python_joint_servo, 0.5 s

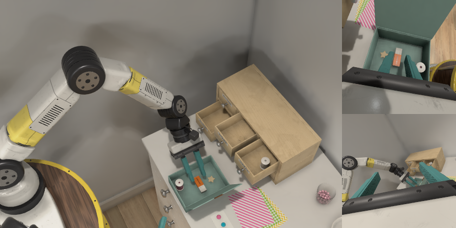R joints 67 6 9 113 65 96 71, 451 -337 1242, 62 77 -18, 69 -64 -34, 110. L joints -3 49 2 97 46 41 57, 629 -62 857, 0 -63 -77, -100 1 0, 33. Camera 304 -673 2350, 20 49 -85, 89 -46 -5
right.servo_j([1.176, 0.102, 0.154, 1.972, 1.142, 1.683, 1.239])
right.gripper.move(0.110)
left.servo_j([-0.054, 0.863, 0.040, 1.688, 0.801, 0.720, 0.991])
left.gripper.move(0.033)

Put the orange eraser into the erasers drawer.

left.servo_j([-0.060, 0.922, 0.051, 1.667, 0.814, 0.677, 0.971])
